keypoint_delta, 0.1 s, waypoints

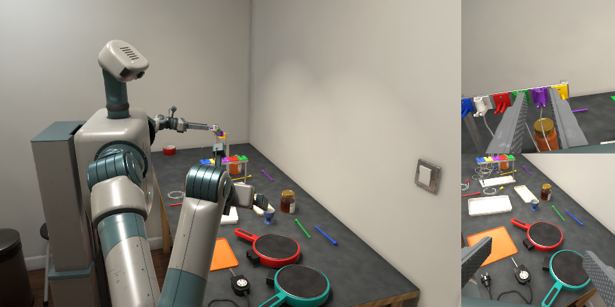R 19 417 819, 24 54 81, 96 2 -29, 128. L -139 532 1958, 94 18 29, 29 0 -96, 32. Base. Camera 836, 0 33 94, 100 0 0

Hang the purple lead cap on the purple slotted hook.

R501500499500501500500501500 L465471491500499497501498497 B500500500
